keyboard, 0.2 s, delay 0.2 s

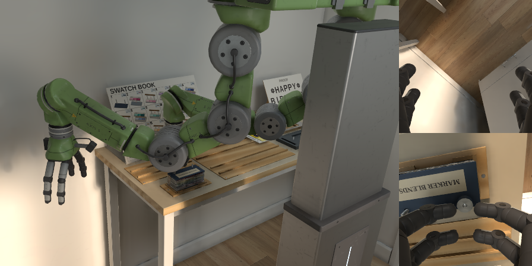R -70 650 1225, -4 100 6, -87 0 -49, 19, tips 18 -17 130, 18 18 130, -18 17 131, -18 -17 130. L -339 567 946, 0 100 0, -13 0 -99, 126, tips 18 72 147, 18 -72 147, -18 -71 147, -18 71 147. Base. Camera 711, 2 39 92, 100 -4 0

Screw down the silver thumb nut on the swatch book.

R> a3 s6 q22 x1
